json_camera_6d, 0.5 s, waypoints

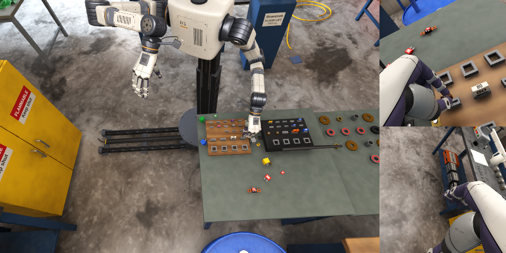R -153 -166 844, 4 50 86, -46 78 -43, 96, tips 15 -12 123, 21 106 124, 4 106 125, -13 107 122, -28 104 102. L 319 47 1202, -21 54 81, -9 -84 54, 0, tips 15 -39 124, 17 -54 125, 6 -44 67, -10 -41 59, -21 -40 53. Base. Camera 2019, -4 -50 -86
{"right": {"position": [-0.153, -0.166, 0.844], "rotation": [0.886, 0.382, -0.263, -0.462, 0.775, -0.430], "gripper": 0.096, "thumb": [0.015, -0.012, 0.123], "index": [0.021, 0.106, 0.124], "middle": [0.004, 0.106, 0.125], "ring": [-0.013, 0.107, 0.122], "little": [-0.028, 0.104, 0.102]}, "left": {"position": [0.319, 0.047, 1.202], "rotation": [-0.972, -0.041, -0.230, -0.091, -0.839, 0.536], "gripper": 0.000, "thumb": [0.015, -0.039, 0.124], "index": [0.017, -0.054, 0.125], "middle": [0.006, -0.044, 0.067], "ring": [-0.010, -0.041, 0.059], "little": [-0.021, -0.040, 0.053]}, "base": [0.000, 0.000, 0.000]}

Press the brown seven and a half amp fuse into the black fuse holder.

{"right": {"position": [-0.153, -0.167, 0.844], "rotation": [0.886, 0.382, -0.263, -0.462, 0.775, -0.430], "gripper": 0.096, "thumb": [0.015, -0.012, 0.123], "index": [0.021, 0.106, 0.124], "middle": [0.004, 0.106, 0.125], "ring": [-0.013, 0.107, 0.122], "little": [-0.028, 0.104, 0.102]}, "left": {"position": [0.353, 0.029, 1.200], "rotation": [-0.972, -0.041, -0.230, -0.091, -0.840, 0.535], "gripper": 0.001, "thumb": [0.016, -0.050, 0.120], "index": [0.018, -0.043, 0.121], "middle": [0.006, -0.045, 0.063], "ring": [-0.010, -0.042, 0.056], "little": [-0.021, -0.041, 0.052]}, "base": [0.000, -0.001, 0.000]}
